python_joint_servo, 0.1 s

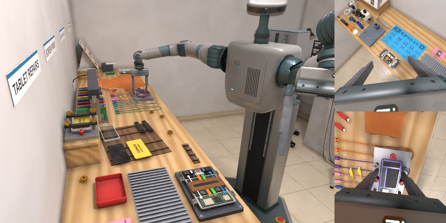R joints 94 109 -106 69 -87 79 -112, 191 -892 784, 0 0 -100, -95 31 0, 85. L joints -13 122 19 108 -84 69 -117, 576 538 1104, 41 25 -88, 52 -85 0, 128. Torso joints 610. Base. Camera 1042 697 1361, -53 -76 -39, -82 57 1
right.servo_j([1.645, 1.908, -1.843, 1.207, -1.518, 1.375, -1.958])
right.gripper.move(0.085)
left.servo_j([-0.228, 2.137, 0.337, 1.889, -1.473, 1.211, -2.038])
left.gripper.move(0.128)
torso.move(0.610)
base.move(0.000, 0.000, 0.000)

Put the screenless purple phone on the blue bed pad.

right.servo_j([1.640, 1.911, -1.828, 1.213, -1.522, 1.387, -1.955])
right.gripper.move(0.091)
